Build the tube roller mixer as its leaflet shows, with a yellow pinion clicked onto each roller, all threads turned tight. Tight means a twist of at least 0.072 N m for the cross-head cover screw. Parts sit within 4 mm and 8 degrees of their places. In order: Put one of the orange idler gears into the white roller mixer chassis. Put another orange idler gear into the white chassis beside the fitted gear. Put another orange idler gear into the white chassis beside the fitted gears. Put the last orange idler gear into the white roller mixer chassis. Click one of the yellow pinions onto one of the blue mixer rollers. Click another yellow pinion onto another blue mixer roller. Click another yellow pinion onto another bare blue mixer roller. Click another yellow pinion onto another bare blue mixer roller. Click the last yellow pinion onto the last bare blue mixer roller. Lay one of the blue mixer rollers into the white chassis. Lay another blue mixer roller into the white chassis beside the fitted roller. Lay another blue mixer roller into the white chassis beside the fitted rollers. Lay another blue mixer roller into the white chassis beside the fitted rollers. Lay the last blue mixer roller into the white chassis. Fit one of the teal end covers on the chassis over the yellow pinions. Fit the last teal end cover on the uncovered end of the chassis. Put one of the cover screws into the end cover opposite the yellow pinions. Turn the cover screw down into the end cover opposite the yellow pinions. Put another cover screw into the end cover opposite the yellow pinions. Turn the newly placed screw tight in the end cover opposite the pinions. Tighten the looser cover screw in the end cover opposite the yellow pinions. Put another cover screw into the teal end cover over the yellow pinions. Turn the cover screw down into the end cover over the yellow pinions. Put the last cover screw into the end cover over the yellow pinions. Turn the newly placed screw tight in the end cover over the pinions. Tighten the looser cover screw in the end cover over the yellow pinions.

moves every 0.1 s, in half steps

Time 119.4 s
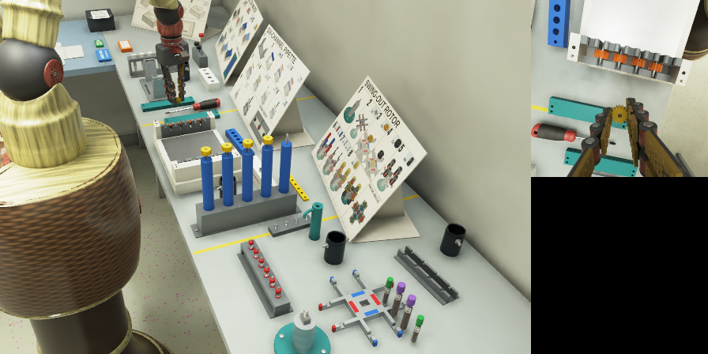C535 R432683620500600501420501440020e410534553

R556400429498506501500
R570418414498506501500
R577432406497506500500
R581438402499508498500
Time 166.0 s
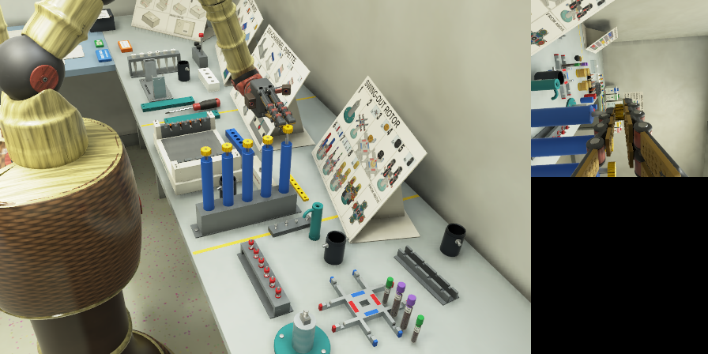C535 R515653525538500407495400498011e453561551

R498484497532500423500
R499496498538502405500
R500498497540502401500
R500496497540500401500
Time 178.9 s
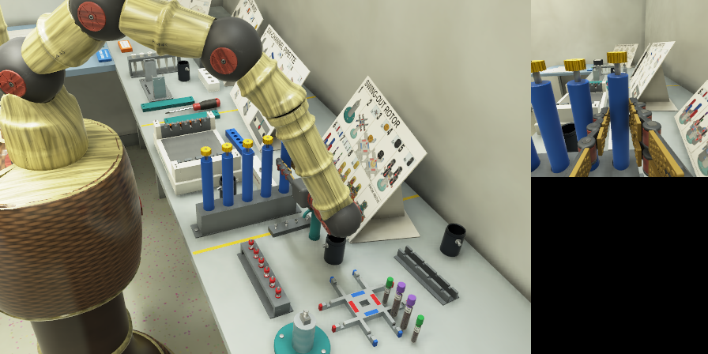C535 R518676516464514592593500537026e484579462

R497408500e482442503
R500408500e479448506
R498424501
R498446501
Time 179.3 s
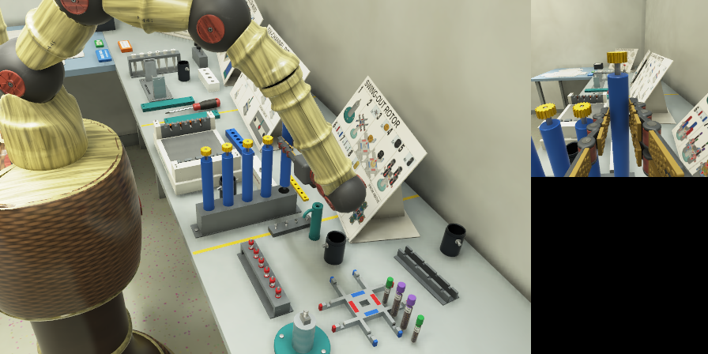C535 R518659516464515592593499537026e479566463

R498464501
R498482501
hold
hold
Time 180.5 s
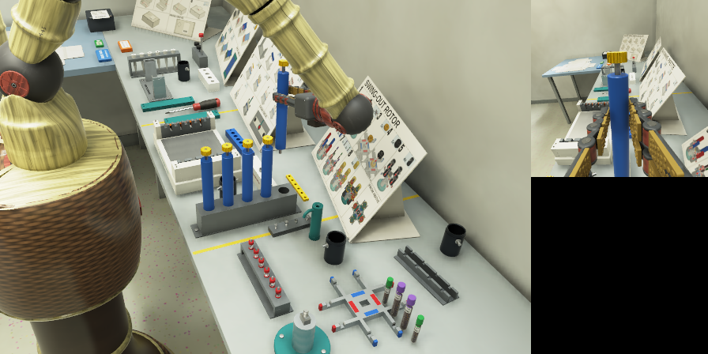C535 R514639534455534583589509545026e469543477

R463536619454482500500
R455536612452482499500
R439536605449480499500
R423536594449480499500
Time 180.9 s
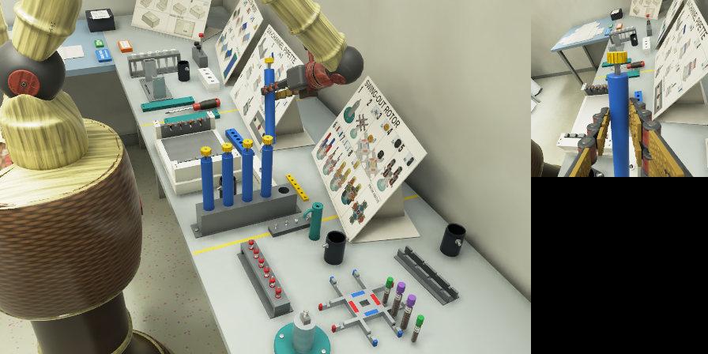C535 R506647557445558560582526550026e465539497

R406536582447480500500
R396536568447480500500
R388532551449478499500
R381530536452480499500
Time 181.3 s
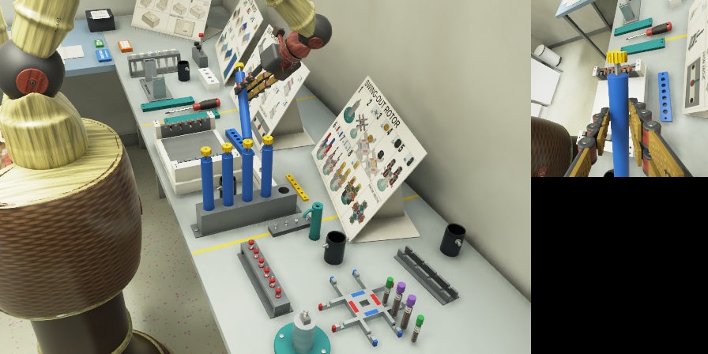C535 R486655572438574527575545549026e457536515

R377528524453480501500
R374526516453482501500
R373526512454482502500
R373528512456482501500
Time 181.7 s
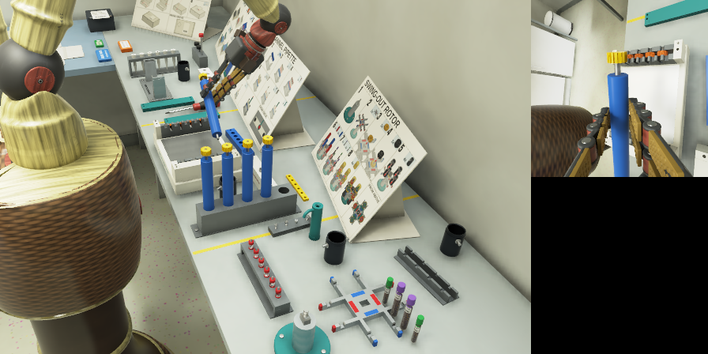C535 R461661577437577494569560541026e446535530

R377534511458482502500
R385544510460484500500
R406562506468488502500
R435574504477492500500
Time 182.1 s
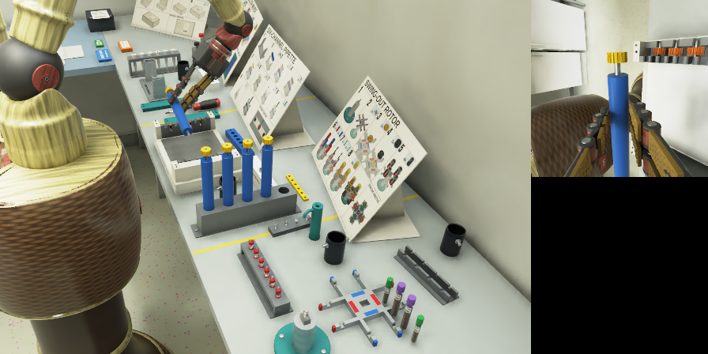C535 R439671580439571465565570530026e438543547

R466574501488496501500
R483564498496498501500
R495546496
R498528497
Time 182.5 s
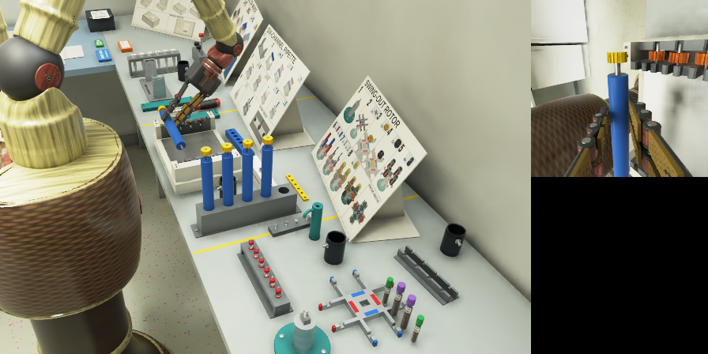C535 R434684580439568460563572528026e438554554

R499510498
hold
hold
hold
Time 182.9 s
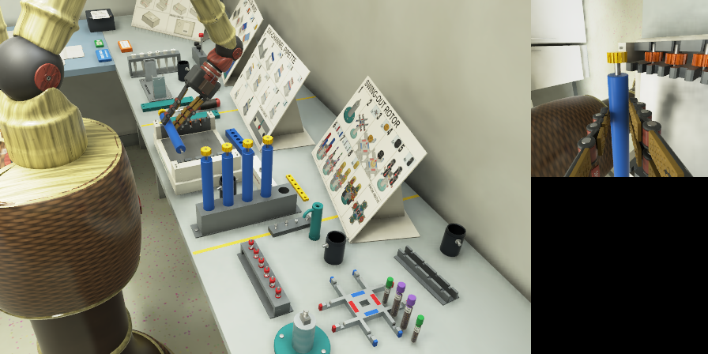C535 R434686581440569460564572528026e439555554

hold
R500496497
R504496495
hold
R501496494
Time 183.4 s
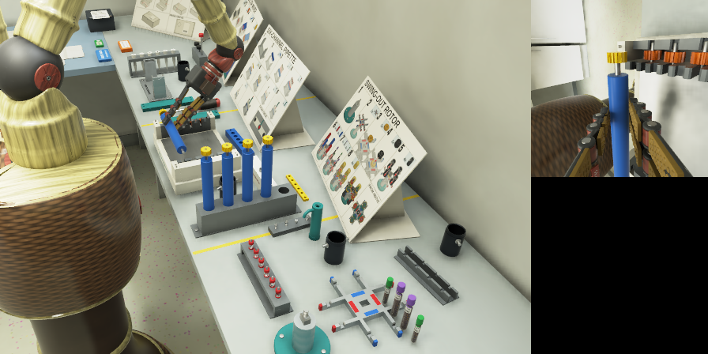C535 R435686580439569460564572528026e439555554

hold
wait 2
R500510497500502500500
R499524496
R499534496
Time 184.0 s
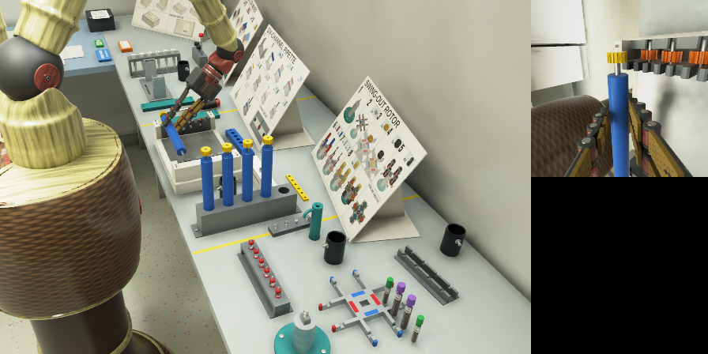C535 R435689580439569461564572527026e440557554

R498532497
R498524497
R498516497500500500510
R500506497500500500507
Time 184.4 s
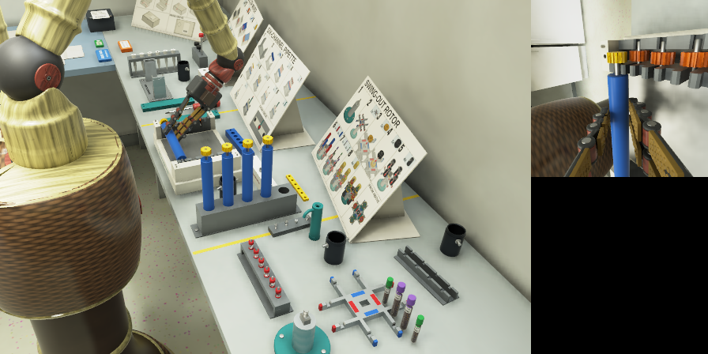C535 R435695580439569461564572527026e441562556

hold
hold
R498496497
hold
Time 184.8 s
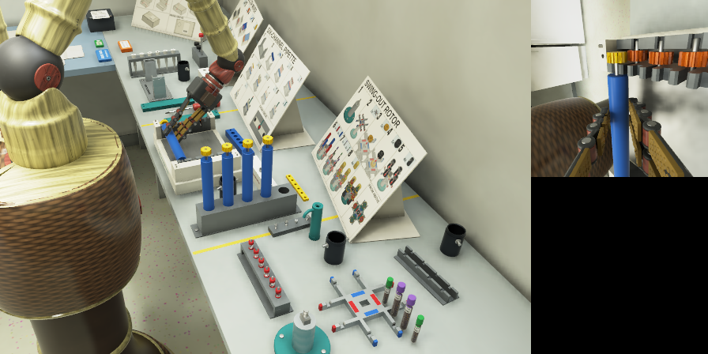C535 R435695580439569460564572527027e441562556

hold
hold
hold
hold
R509484506
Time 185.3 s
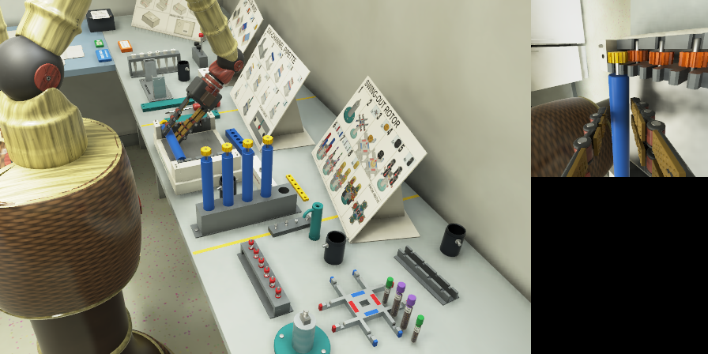C535 R435695580439569460564572527034e441562556

R519466511
R524438515
R521418504502502499507
R520398480509504498500
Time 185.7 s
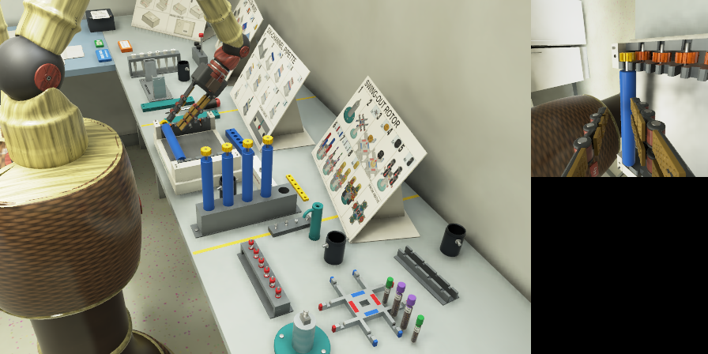C535 R439683582439569462564572527034e441556554

R519394450517506499500
R527406417526510501500
R535428395533514500500
R541446383538514501500
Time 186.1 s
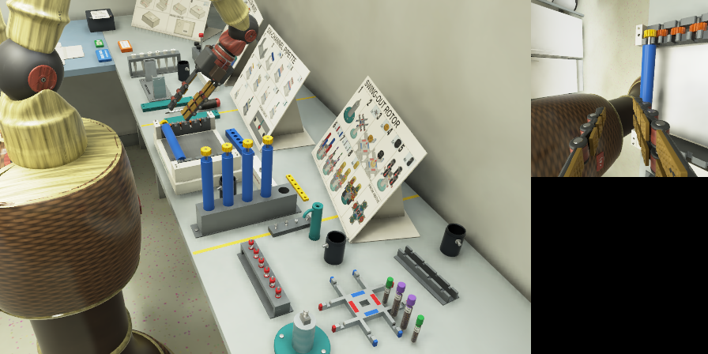C535 R445666565437576481567565535041e440535534

R542452380538514501500
R540454381538514501500
R541452383538516501500
R540452381538514501500
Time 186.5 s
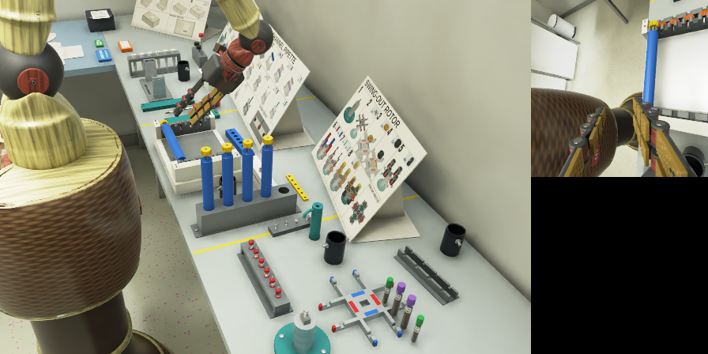C535 R454657542437577510572553544041e440522509

R542452380537514499500
R542454380537514499500
R542454380538514501500
R543454379540514500500
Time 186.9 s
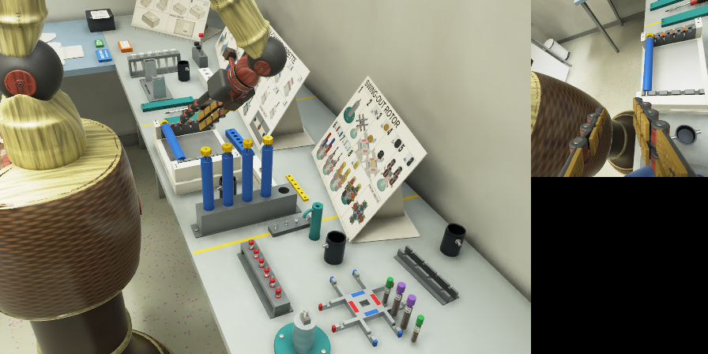C535 R462648518440571537577540549041e439516487

R544452380540514500500
R543454379540514500500
R541466383541516501500
R538502392548518501500
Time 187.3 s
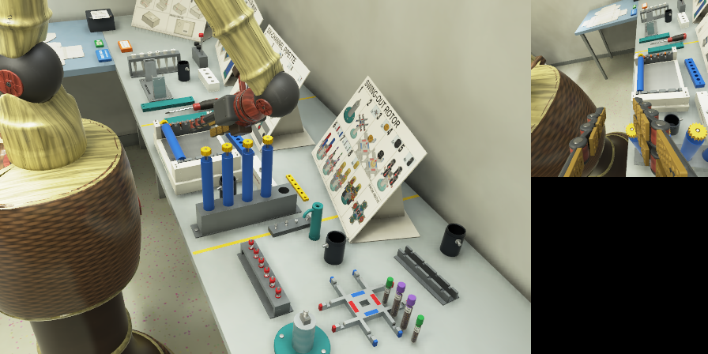C535 R471640495447557563584524549041e442518468

R533544412554520501500
R520588444552518503500
R510614477546516500500
R500618500538514501500
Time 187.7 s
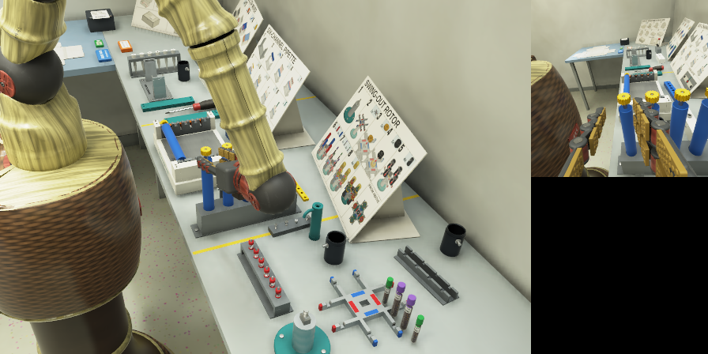C535 R475658484456531584589508544041e458540447

R495608506532514498500
R495588506524512499500
R495570504519510498500
R497546502513506500500
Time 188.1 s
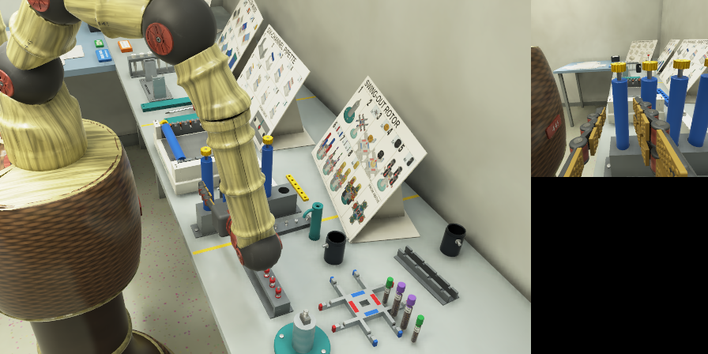C535 R475675485462516591593501538041e467563438

R497528502507504500500
Re495528504
R498502501
Re494510505
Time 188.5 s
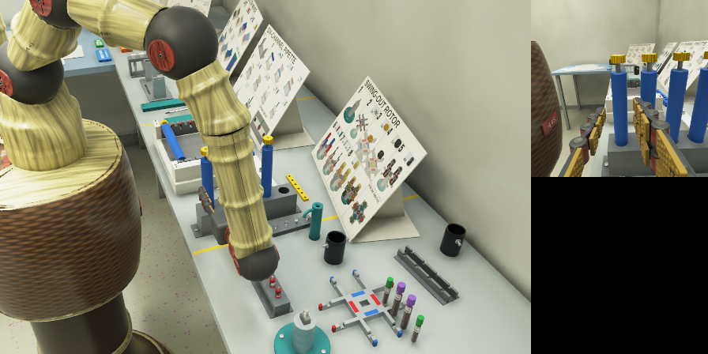C535 R475677485463514592593500537041e468569437

R498498501500500500500
hold
hold
hold
hold
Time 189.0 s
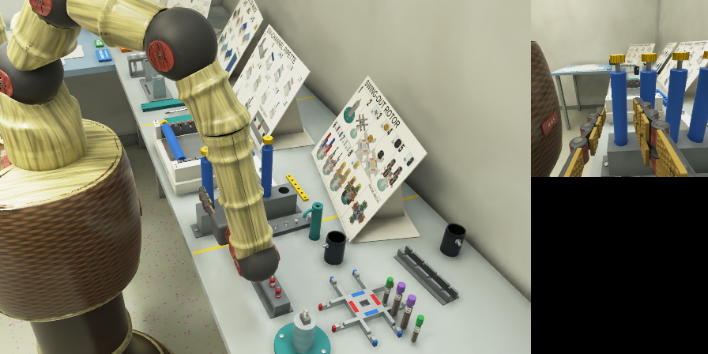C535 R475677485463514592593500537041e468569437

R495498504
hold
R495498504
hold
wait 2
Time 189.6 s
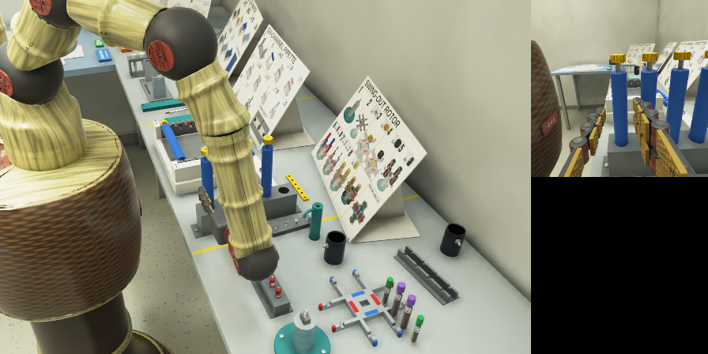C535 R474678485463514592593500537041e468569437

R492498516
R487500533
R479502549
R478504550
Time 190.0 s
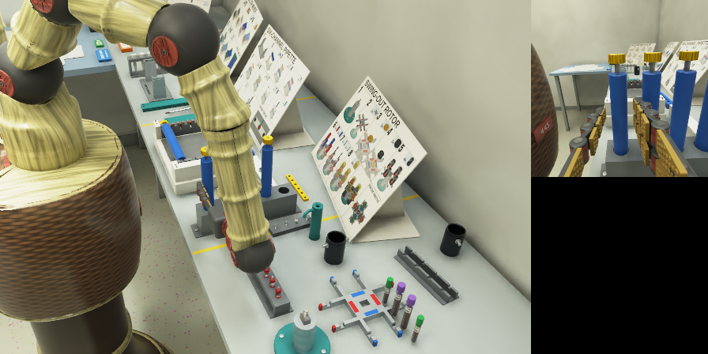C535 R472678492463514592593500537041e468569440

R480504540
R487500525
R493498510
hold
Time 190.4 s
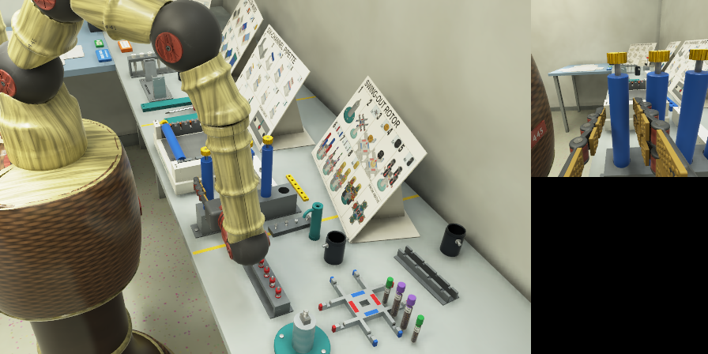C535 R470679496463514592593500537041e469569443

hold
R498496501500500500478
hold
hold
hold
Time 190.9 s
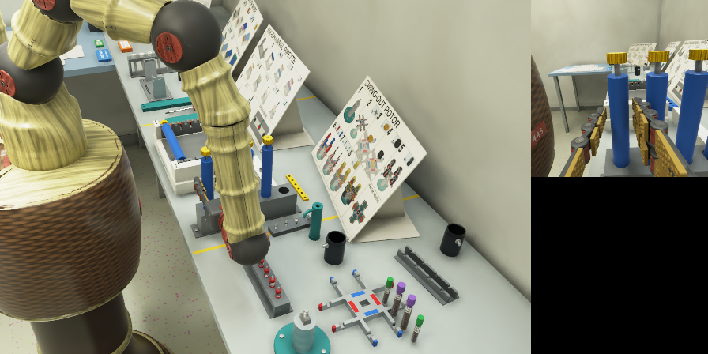C535 R470679496463514592593500537036e469569443

hold
hold
hold
hold
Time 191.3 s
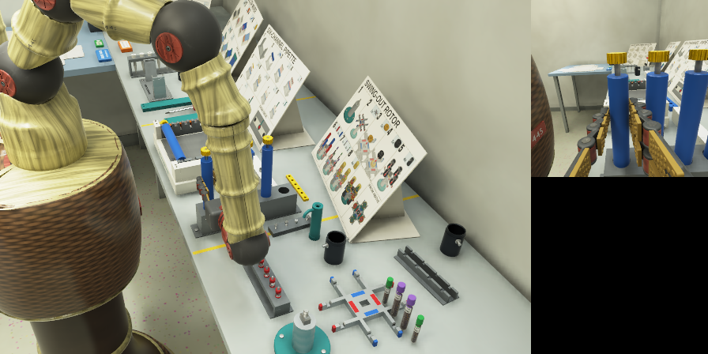C535 R470679496463514592593500537027e469569443

hold
hold
R497498502499500498490
hold
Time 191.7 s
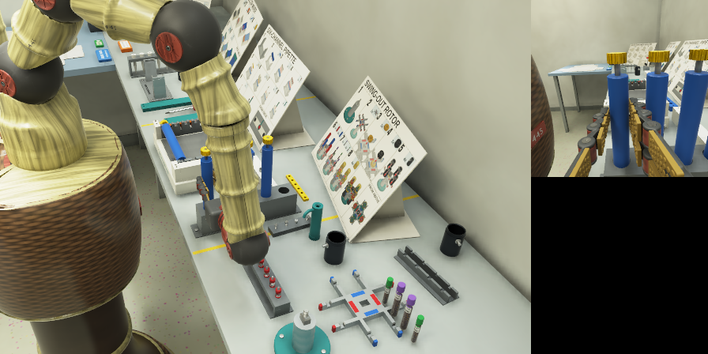C535 R470679496463514592593500537026e469568444

hold
hold
hold
hold
R498480501
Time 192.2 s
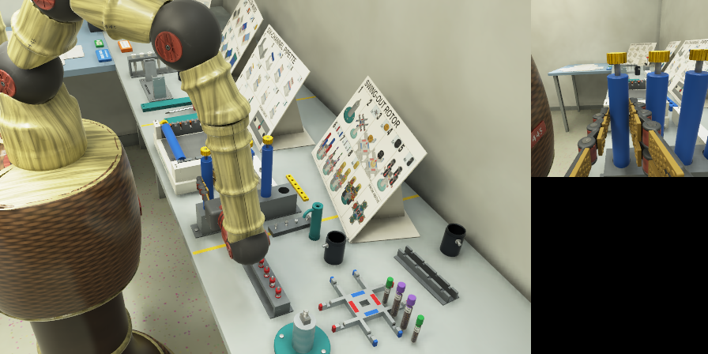C535 R470679497463514592593500537026e469568444

R498460501
R497428500
R497410500
R499408498
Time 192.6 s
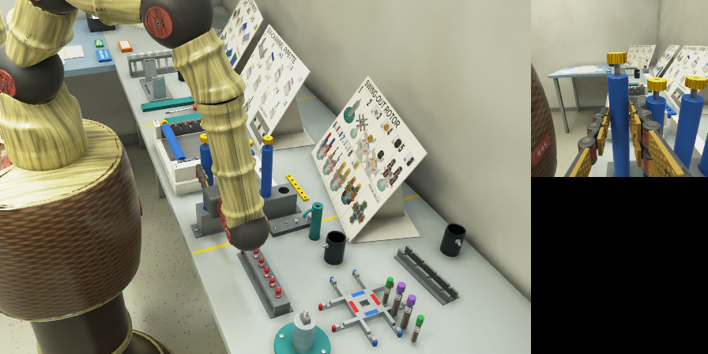C535 R470667496464515592593500537026e465557445

R497422500
R498446501
R498466501
R500482500
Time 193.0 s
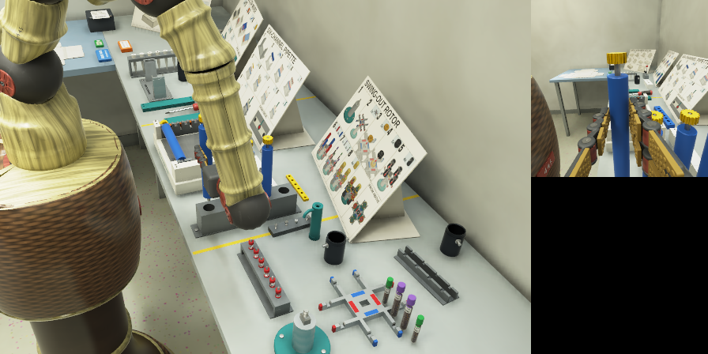C535 R470656496463515592593500537026e460548447

hold
hold
hold
R497480502
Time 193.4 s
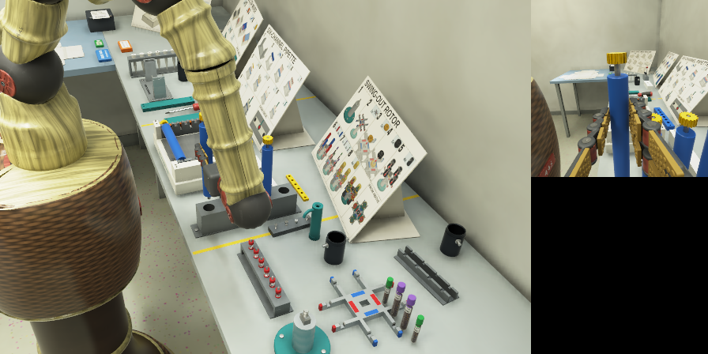C535 R470655496463514592593500537026e460548447

R498460507
R499434526490496500500e468438540
R500424553477490500500e451416571
R500438588460482500500
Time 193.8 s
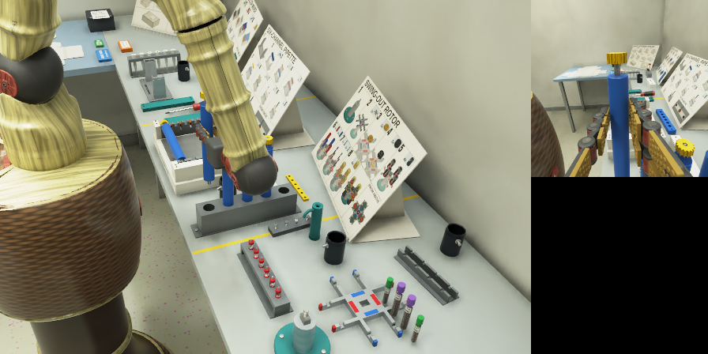C535 R471643503460524588591504541026e454536454

R499468614450478501500
R493494626443478501500
R489506627443478501500
R478516623443480501500
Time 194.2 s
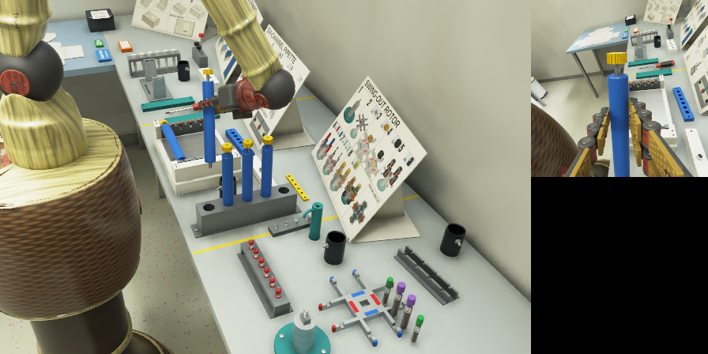C535 R470642528446553565583523550026e445522477

R470526619444478500500
R462536615443478498500
R457544611443478498500
R454550608443480498500
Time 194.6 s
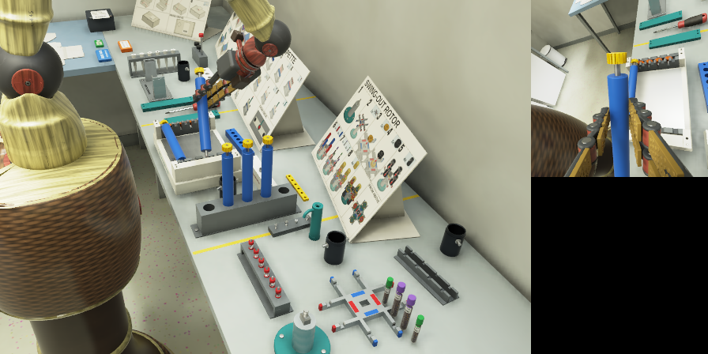C535 R463650551439573530576543549026e442520499

R448554603444480500500
R443558597444478500500
R440562589444478500500
R440566579447480500500
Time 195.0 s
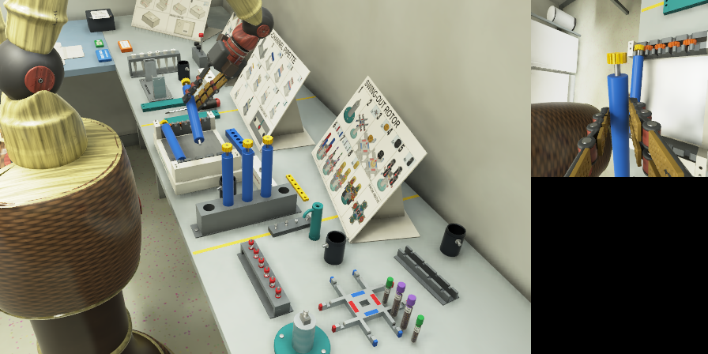C535 R452662571437577489568562539026e442530526

R441568571450482501500
R451572555460486500500
R462574539470488500500
R476570521483494501500
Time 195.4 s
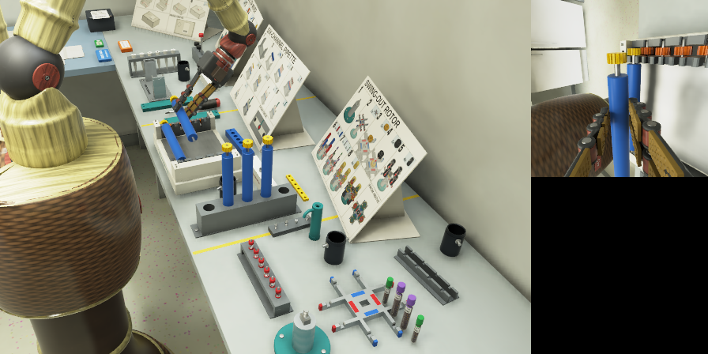C535 R443678583439570462564571528026e442549549

R486560508492498499500
R496544501497500500500
R499526498
R499512498
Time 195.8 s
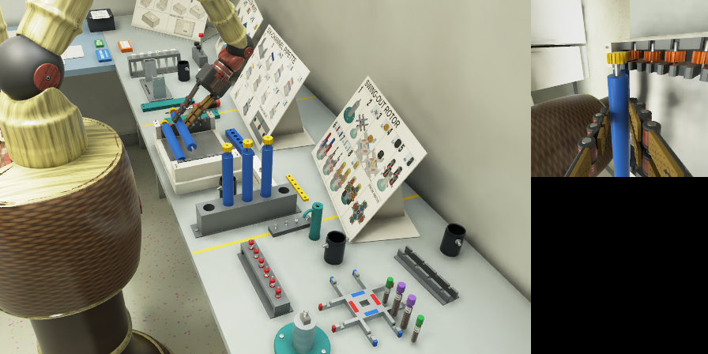C535 R442686583439569460564572526026e443558555

hold
hold
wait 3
R501496494
R501494492
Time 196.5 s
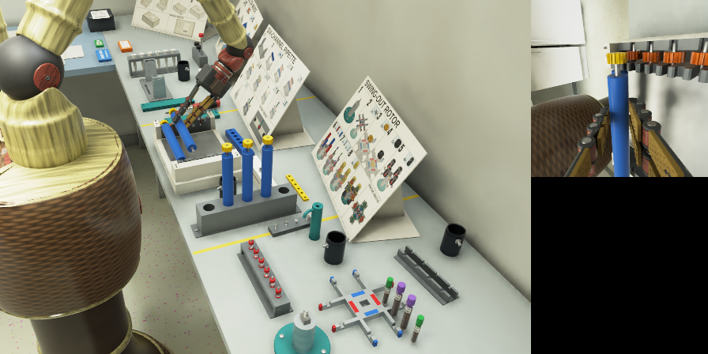C535 R442687583439569461564572527026e443559555

hold
hold
R499496498
hold
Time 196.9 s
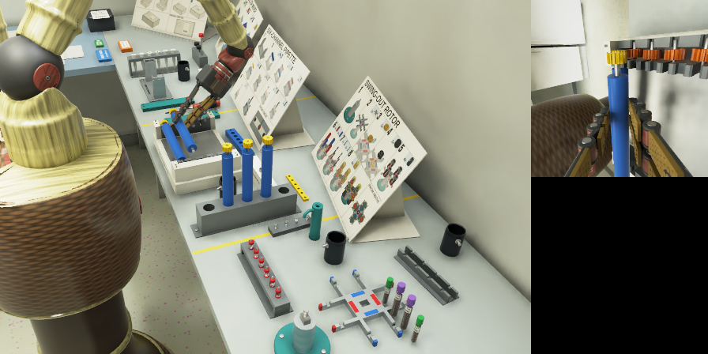C535 R442686583439569461564572527026e443558555

R499498498
R498508497
R498520497
R498530497
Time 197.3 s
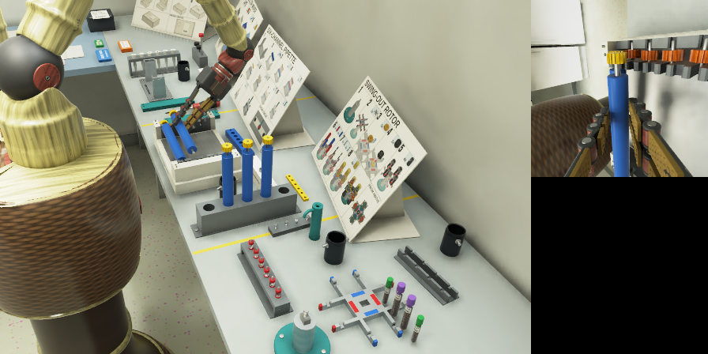C535 R442688583439569460564572527026e443560555

R499530498
R499524498
R500518497502500499510
R500508497502500499507
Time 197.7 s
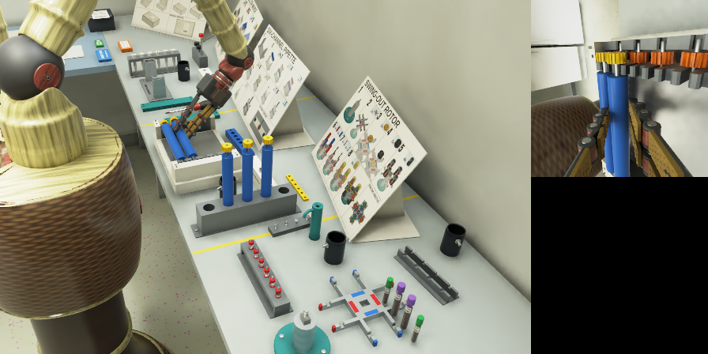C535 R442694583439569460564572527026e444564557

hold
hold
hold
hold
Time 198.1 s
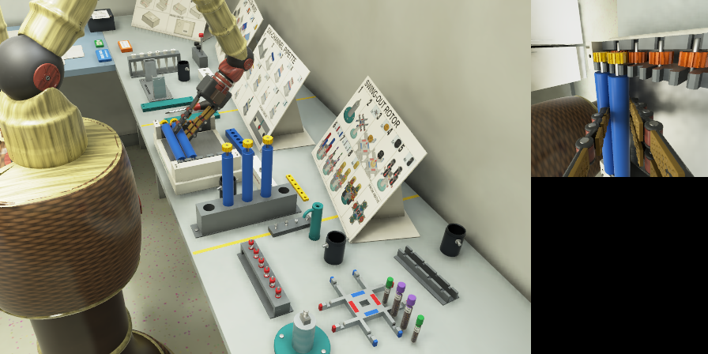C535 R442695583439569461564572527033e445565557

hold
hold
R508484504
R519468511
R524438515
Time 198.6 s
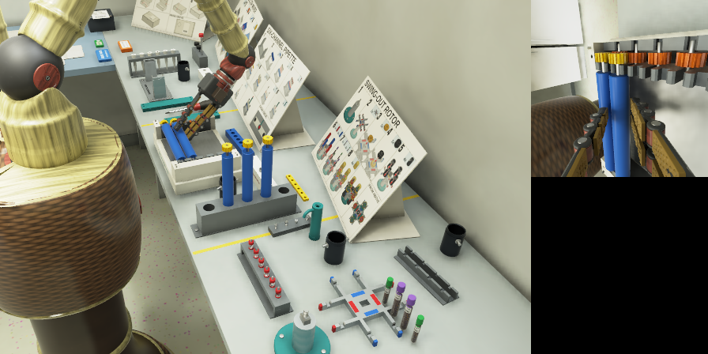C535 R444693584439569461564572527033e445564556

R520416507500500500507
R519396483507502500500
R522394450517506499500
R531408416527512499500
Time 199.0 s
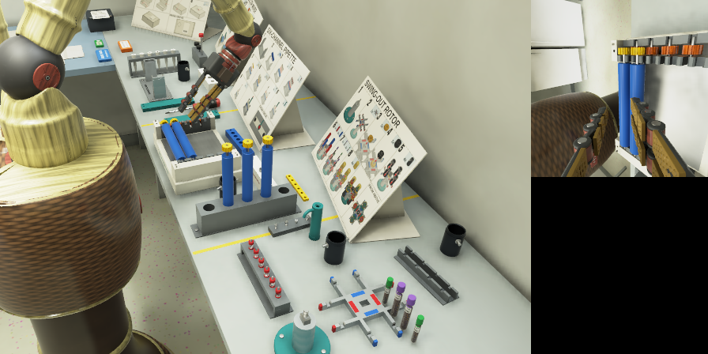C535 R448675582439571465565570529036e444548548

R540428394534514502500
R547444384537514502500
R548452385538514501500
R548454385540516500500
